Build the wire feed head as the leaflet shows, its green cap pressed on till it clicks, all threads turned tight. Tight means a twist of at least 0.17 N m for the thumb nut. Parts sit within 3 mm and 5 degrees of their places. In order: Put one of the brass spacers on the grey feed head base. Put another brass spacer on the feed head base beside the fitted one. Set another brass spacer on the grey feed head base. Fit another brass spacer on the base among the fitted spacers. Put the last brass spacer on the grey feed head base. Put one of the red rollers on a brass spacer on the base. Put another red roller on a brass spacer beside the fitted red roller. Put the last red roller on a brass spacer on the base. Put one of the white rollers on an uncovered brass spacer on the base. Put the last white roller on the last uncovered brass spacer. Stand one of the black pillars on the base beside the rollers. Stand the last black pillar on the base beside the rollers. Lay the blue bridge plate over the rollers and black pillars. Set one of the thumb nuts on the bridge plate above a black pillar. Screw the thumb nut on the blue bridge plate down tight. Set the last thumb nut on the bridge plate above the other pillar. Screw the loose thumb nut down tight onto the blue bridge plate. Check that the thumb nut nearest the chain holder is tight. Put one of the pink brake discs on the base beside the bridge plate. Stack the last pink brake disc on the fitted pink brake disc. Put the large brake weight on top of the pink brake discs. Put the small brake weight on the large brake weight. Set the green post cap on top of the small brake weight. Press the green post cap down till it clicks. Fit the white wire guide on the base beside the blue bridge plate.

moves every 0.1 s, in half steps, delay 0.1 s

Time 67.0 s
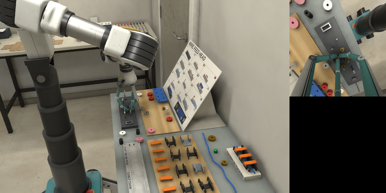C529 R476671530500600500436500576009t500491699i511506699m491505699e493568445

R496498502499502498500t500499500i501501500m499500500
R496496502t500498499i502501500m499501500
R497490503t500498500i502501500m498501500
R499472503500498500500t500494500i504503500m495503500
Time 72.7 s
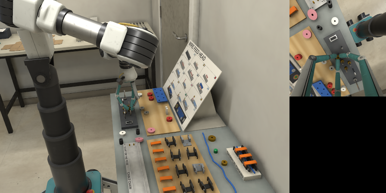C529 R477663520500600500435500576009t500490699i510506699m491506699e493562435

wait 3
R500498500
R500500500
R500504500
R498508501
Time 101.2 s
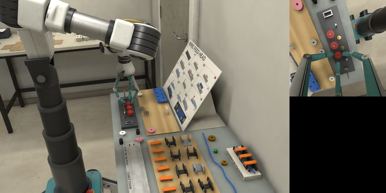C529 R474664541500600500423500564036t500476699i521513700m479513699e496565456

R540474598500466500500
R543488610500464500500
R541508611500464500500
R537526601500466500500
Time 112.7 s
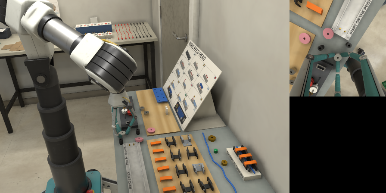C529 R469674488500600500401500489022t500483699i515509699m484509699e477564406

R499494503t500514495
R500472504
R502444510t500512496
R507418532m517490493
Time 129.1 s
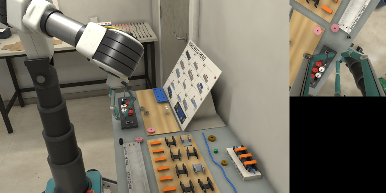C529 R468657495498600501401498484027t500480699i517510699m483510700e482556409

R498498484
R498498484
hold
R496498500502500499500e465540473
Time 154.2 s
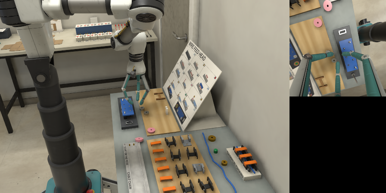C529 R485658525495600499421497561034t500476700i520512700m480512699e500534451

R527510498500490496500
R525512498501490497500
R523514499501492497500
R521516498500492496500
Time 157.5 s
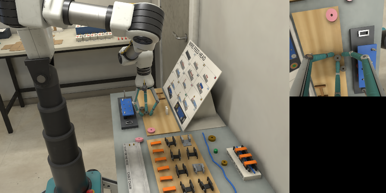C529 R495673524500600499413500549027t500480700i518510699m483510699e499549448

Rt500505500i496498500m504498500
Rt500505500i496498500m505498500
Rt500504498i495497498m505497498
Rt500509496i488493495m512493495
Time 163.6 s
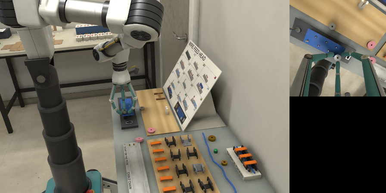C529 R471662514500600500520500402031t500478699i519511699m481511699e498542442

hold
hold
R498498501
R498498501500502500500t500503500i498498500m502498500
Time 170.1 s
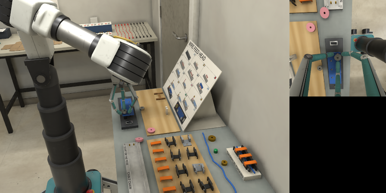C529 R471662514500600500405500531031t500478699i519510700m481511700e488569427

R498498501500370500500
R498498501500370500500
R496498502500370500500e525440524
R497498503500370500500
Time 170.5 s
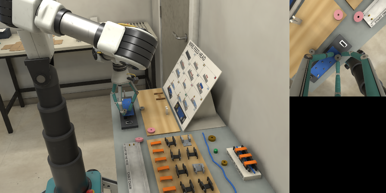C529 R471662514500600500416500445031t500478699i519510700m481511700e493557433

R498498501500370500500
R498498501500378500500
R498498501500414500500
hold
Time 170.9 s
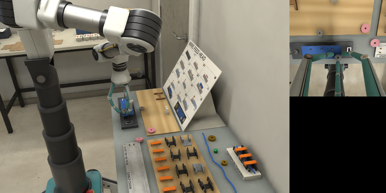C529 R471662514500600500470500405031t500478699i519510700m481511700e496549437

hold
hold
hold
R498498501500504500500t500502500i496499500m503498500
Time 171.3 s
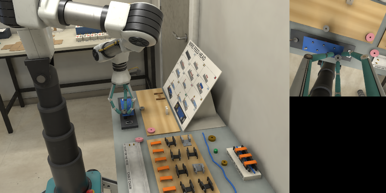C529 R471662514500600500488500401031t500478699i519510700m481511700e497547438

R498498501500508500500t500505500i495498500m505497500
R497498499500514500500i495497500
R497498499500526500500t500505500i495497500m505497500
R498498501500560500500t500505500i495497499m500499499
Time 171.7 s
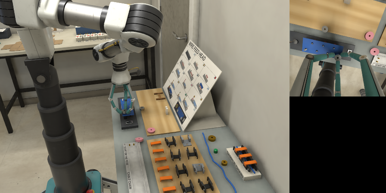C529 R471662514500600500482500402022t500482699i515508700m485509700e497547438

R496498502498598501500t500504499i494497498m506496498
R498500501498622501500t500508497i487495495m511493495
R496500502500632500500i486496495m512492496
R496498502499634498500t500509497i485496495m512492496
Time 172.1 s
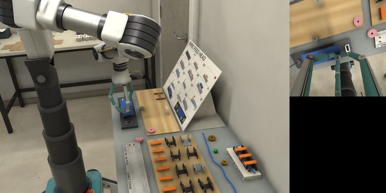C529 R471662514499600500431499427019t500484699i514506700m486509699e495554434

R496498502499634498500t500509497i483496494m514491495
R497498503500634500500t500511496i482495493m515490494
R497498503500634500500i482496494
R497498503500634500500
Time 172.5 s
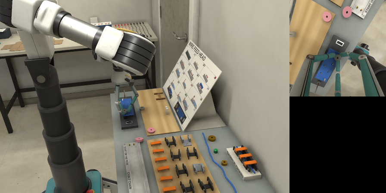C529 R471662514499600500401499511018t500485699i514506699m486509699e489567428

R497498503500634500500m515489494
R499498503500634500500e468546481
R499498503500634500500
R499498503499634498500t500510497i482497494m515490494
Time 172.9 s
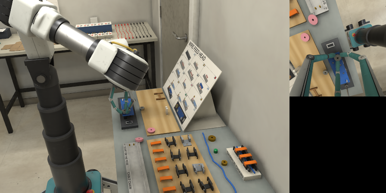C529 R471662514499600500440499580018t500485699i514506699m486508699e483576425

R499498503499636498500
R499498503499636498500
R499498503500636500500e463546489
R499498503500634500500
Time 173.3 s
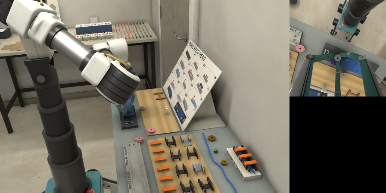C529 R470662514500600500508500600018t500484699i513507699m486508699e478583424

R499498503500634500500
R498498501500634500500
R498498501500634500500e455546497
R498498501499634498500
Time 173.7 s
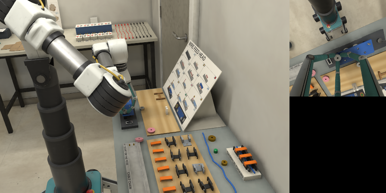C529 R470662514500600501578500563018t500485699i513507699m486508699e471592423

R498498501499634498500
R498498501500634500500
R498498501500634500500e449548508
R498498501500624500500
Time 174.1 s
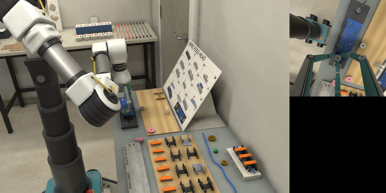C529 R471662514500600501599500486018t500485699i513507699m486508699e463601424

R498498501500608500500i481497494m516491494
R497498499500570500500
R497498499499536498500
hold
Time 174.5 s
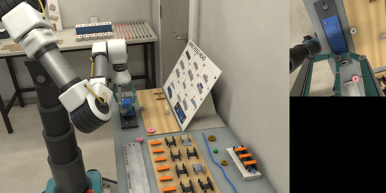C529 R471663514500600501575500434018t500485699i513507699m486508699e455608426

hold
hold
R498498501500500500500
hold
hold
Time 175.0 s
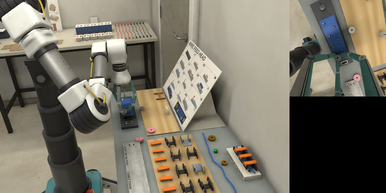C529 R471663514501600500572500431018t500485699i513507699m486508699e454609427

hold
R497498499500492500500t500508498i484497495m514492495
R497498499500478500500t500503499i493499498m506497498
R497498499498442501500t500499500i501500500m500501500
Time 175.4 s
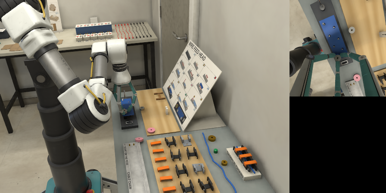C529 R471663514500600500573500432019t500484699i513507699m486508699e454609426

R496498500498404501500i501501500m499501500
R496498500500376500500t500499500i501501500m499502500e557446481
R498498501500366500500t500499500i501501500m498502500
R498498501500366500500t500497500i503501500m497502500
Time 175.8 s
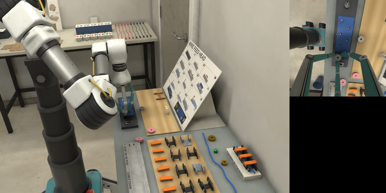C529 R471663514501600500598499482023t500482699i515509700m484509700e460604425

R496498502500366500500
R498498501500366500500
R499498503500366500500i502501500e547442494
R499498503498368501500
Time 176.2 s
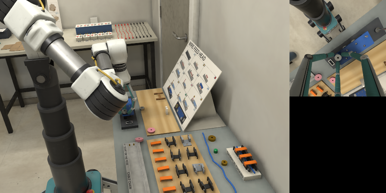C529 R471663514501600501580499560029t500479699i518510700m481511700e469595423

R499498503499368503500t500499501
R496498502499368503500
R498498501500366500500
R498498501500366500500e536444503
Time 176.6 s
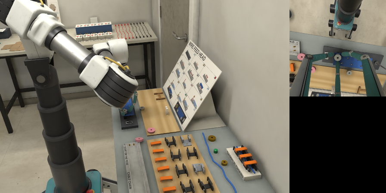C529 R471663514500600500512500599031t500478700i519511700m481511700e477585423

R498498501500366500500
R497496503500368500500
R497498503500368500500
R497498503500368500500
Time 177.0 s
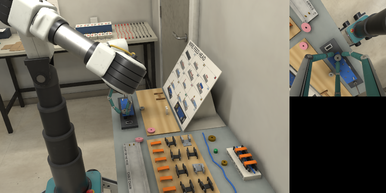C529 R471662514500600500429500570031t500478700i519511700m481511700e484574425

R498498501500366500500
R498498501500366500500e532440515
R498496501500366500500
R498498501498368501500
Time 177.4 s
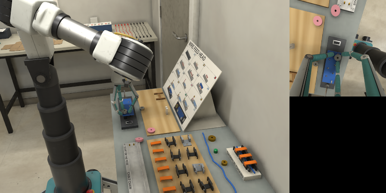C529 R471663514500600500400500506031t500478700i519511700m481511700e488567428

R498498501498368501500
R499498503500368500500
R499498503500366500500
R496498502500366500500
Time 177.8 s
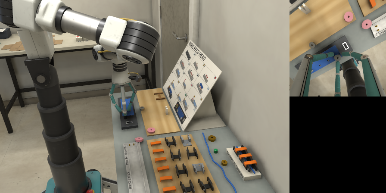C529 R471663514500600500427500432031t500478700i519511700m481511700e493557432

R496498502500374500500
R498496501500412500500
hold
R498498501500486500500
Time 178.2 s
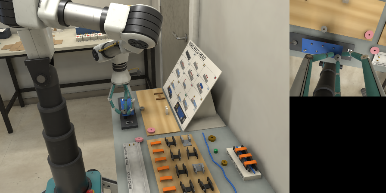C529 R471662514500600500485500401031t500478700i519511700m481511700e497548438

hold
hold
R499498503500506500500t500504500i497498500m503498500
R499498503500518500500t500506500i495497500m505497500
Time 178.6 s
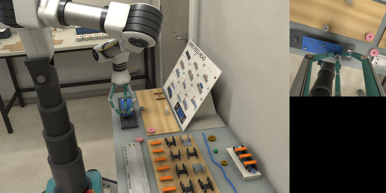C529 R471662514500600500488500401031t500479700i519511700m481511700e497547438

R499498503500556500500t500506500i495497500
R499498503500594500500t500506500i495497500m505497500
R498498501500622500500t500503499i498499499m502499499
R498500501500630500500t500506498i491496497m508495497
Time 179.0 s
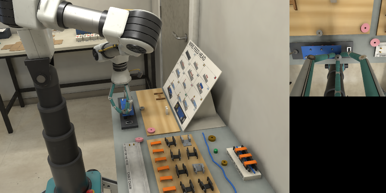C529 R471662514500600500452500412021t500484701i516508701m485509700e496551436

R498500501500634500500t500511496i485493494m513492495
R498498501499634498500t500514495i482492493m516490494
R498498501497634499500m515491494
R498498501498634501500
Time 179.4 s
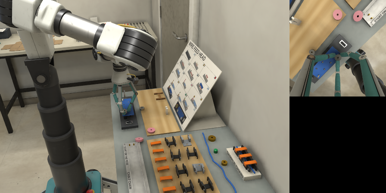C529 R471663514500600500403500475018t500485700i514508700m486507699e491561430

R496498500500634500500m516492494e470548475
R496498500500634500500
R496498502500634500500
R496498502500634500500
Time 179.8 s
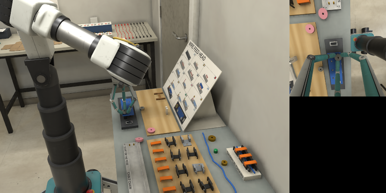C529 R471663514499600500415499553018t500485699i514508700m486507699e486570426

R496498502499634498500
R496498502499636498500e466548486
R497498503500636500500
R497498503500634500500
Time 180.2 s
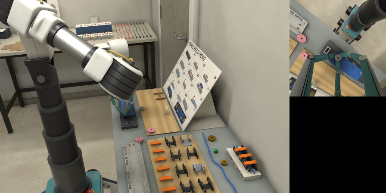C529 R471663514500600500482500598018t500486699i514508700m486508699e480580424

R497498503500634500500
R497498503500634500500
R497498503499634498500e459546495
R497498503499634498500t500512496i482491493m516493494
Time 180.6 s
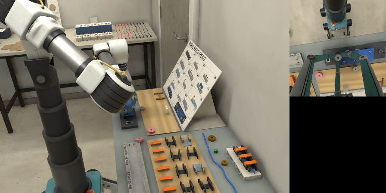C529 R471663514500600500567500574018t500486699i514508700m487508699e472591423

R498498505499634498500
R500498504500634500500
R500498504500634500500e450550503
R500498504499634498500
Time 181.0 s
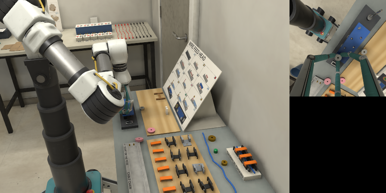C529 R470663514500600500599500512018t500485699i514508700m487508699e466598424

R499498503499630498500
R499498503499620498500e448544510
R501498502499582498500
R501498502499542498500
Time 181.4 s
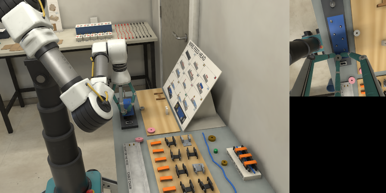C529 R470663514500600500580500440018t500485699i514508700m487508699e456607426

hold
hold
hold
R501498502500494500500t500509497i487494496m512495496
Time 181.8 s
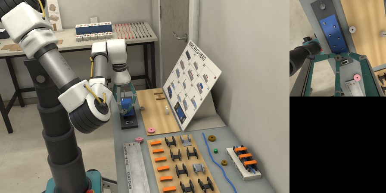C529 R470663514500600500573500431018t500485699i514508699m487508699e454609427

R501498502500482500500t500503499i496498499m504498499
R501498502500444500500t500499500i501500500m499500500
R499498503500404500500t500499500i501501500m499501500
R498498501500378500500t500499500i502501500m500502500e556446477
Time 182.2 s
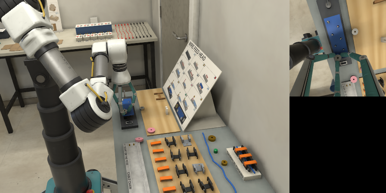C529 R471663514500600500584500447021t500483700i515509700m484507700e456608426

R498498501500368500500t500498500i502501500m500502500
R498498501500366500500t500495500i504502500m497503500
R498498501501366502500t500495500i503501500m497502500
R498498501501368502500t500497500
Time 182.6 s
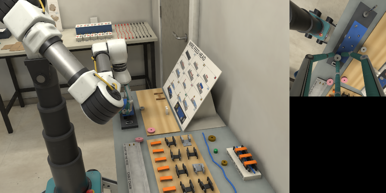C529 R471663514501600500597499523029t500479700i518510700m482510700e465599424

R498498501500368500500e546442490
R498498501500366500500t500501500
R498498501500366500500
R498498501500366500500
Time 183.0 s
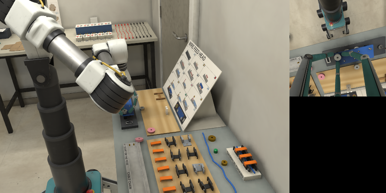C529 R471663514500600500550499587031t500478700i519510700m481511700e473589423

R498498501500368500500
R499498503498368501500i500501500
R499498503498368501500e538444508
R497498503498366501500
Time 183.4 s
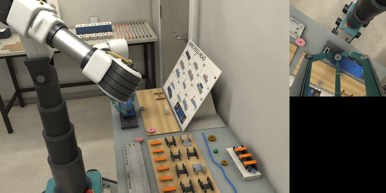C529 R471663514500600500472500596031t500478700i519511700m481511700e480581424

R498498501500366500500
R496498502500366500500
R498498501500368500500
R499498503500368500500
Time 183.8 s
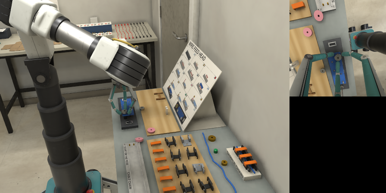C529 R471663514500600500411500545031t500478700i519511700m481511700e486572426

R499498503500366500500
R496498502500366500500e528442521
R496496502498366501500
R498496501498368501500
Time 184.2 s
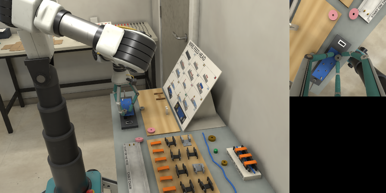C529 R471663514500600500406500466031t500478700i519511700m481511700e491563430

R499498503500368500500
R498498501500368500500
R496498502500374500500
R498498501500412500500
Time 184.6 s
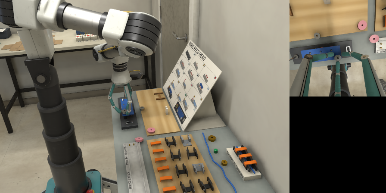C529 R471663514500600500459500409031t500478700i519511700m481511700e495552435

R498498501500454500500
R498498501
hold
hold
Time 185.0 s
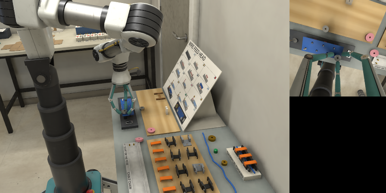C529 R471663514500600500488500401031t500478700i519511700m481511700e497547438

R496498502500506500500t500503500i497498500m503498500
R496498502500518500500t500506500i495497500m505497500
R496498502500556500500m505497500
R498498501500594500500t500506500i495497500m505497500
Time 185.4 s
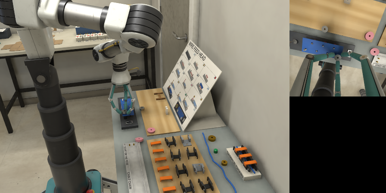C529 R471663514500600500476500403022t500483700i516509700m485509700e496549437

R498498501500622500500t500502499i498499499m502499499
R498500501500632500500t500506498i491496497m507494497
R498500501500634500500t500509497i487494495m511491495
R498498501500634500500t500509497
